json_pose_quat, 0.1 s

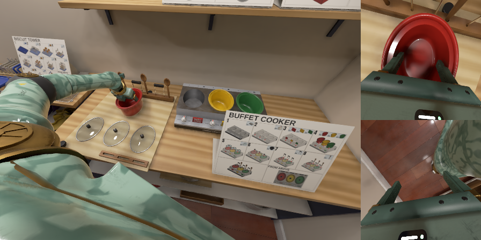R 84 -323 558, -26 0 -97, -1 100 0, 110. L 479 611 922, 36 10 -93, 27 -96 0, 84. Base. Head 30 50. Camera 105 39 1461, 56 32 -77, 50 -87 0
{"right": {"position": [0.084, -0.323, 0.558], "rotation": [0.129, 0.005, -0.992, 0.000], "gripper": 0.110}, "left": {"position": [0.479, 0.611, 0.922], "rotation": [0.025, -0.972, -0.135, -0.188], "gripper": 0.084}, "base": [0.000, 0.000, 0.000], "head": [0.525, 0.873]}

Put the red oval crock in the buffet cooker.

{"right": {"position": [0.084, -0.324, 0.558]}, "left": {"position": [0.479, 0.611, 0.937], "rotation": [0.026, -0.972, -0.135, -0.188], "gripper": 0.098}}
